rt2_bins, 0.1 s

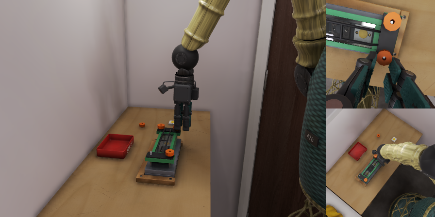R 513 -247 983, 0 1 -100, -30 -95 -1, 24. Camera 631 663 1364, -5 -94 -34, -100 5 1

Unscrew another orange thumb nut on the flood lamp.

0 128 125 128 128 128 174 223
